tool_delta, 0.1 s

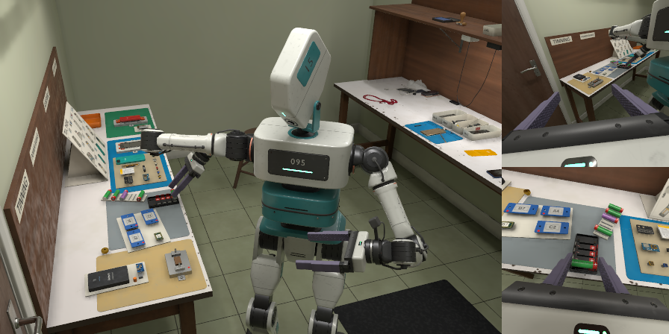R -337 984 1653, -66 73 -20, -30 0 95, 64. L 151 801 1010, -92 22 32, 34 3 94, 128. Base. Camera 1035, 0 47 88, 100 1 0

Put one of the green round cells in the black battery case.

R496501503500500500490 L500500500 B500500500
